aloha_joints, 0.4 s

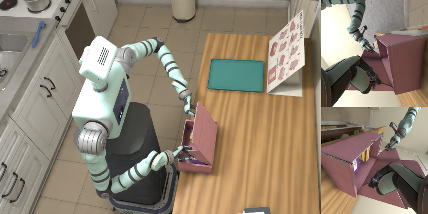R joints -2 20 -19 130 44 -61 -57, 411 -119 984, 84 -6 -54, 11 99 6, 0, tips 7 41 100, 17 32 97, 3 50 104. L joints 21 62 -50 122 -144 7 133, 413 121 984, 82 -29 -49, 19 95 -24, 0, tips -7 -29 99, 15 -22 95, 4 -35 103. Torso joints 341. Base. Camera 601 -829 2454, -22 54 -81, 97 20 -13
[0.373, 1.075, -0.873, 2.127, -2.507, 0.117, 2.316, 0.00, -0.007, -0.029, 0.099, 0.015, -0.022, 0.095, 0.004, -0.035, 0.103, -0.032, 0.342, -0.329, 2.275, 0.764, -1.067, -0.993, 0.00, 0.007, 0.041, 0.100, 0.017, 0.032, 0.097, 0.003, 0.050, 0.104, 0.341, 0.000, 0.000, 0.000]

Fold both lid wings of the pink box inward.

[0.449, 1.098, -0.913, 2.129, -2.443, 0.170, 2.344, 0.00, 0.015, -0.054, 0.089, 0.014, -0.019, 0.092, 0.005, -0.027, 0.098, 0.030, 0.342, -0.315, 2.273, 0.822, -1.199, -0.893, 0.00, 0.014, 0.060, 0.090, 0.016, 0.030, 0.096, 0.005, 0.032, 0.096, 0.341, 0.000, 0.000, 0.000]
